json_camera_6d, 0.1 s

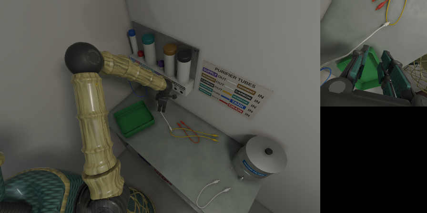R 14 8 1112, -7 54 84, -21 81 -54, 30. Base. Camera 1174, -7 -56 -82
{"arm": {"position": [0.014, 0.008, 1.112], "rotation": [0.976, 0.208, -0.057, -0.205, 0.813, -0.545], "gripper": 0.030}, "base": [0.000, 0.000, 0.000]}

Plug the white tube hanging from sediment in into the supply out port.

{"arm": {"position": [0.034, 0.035, 1.134], "rotation": [0.928, 0.352, -0.121, -0.363, 0.787, -0.499], "gripper": 0.030}, "base": [0.000, 0.000, 0.000]}
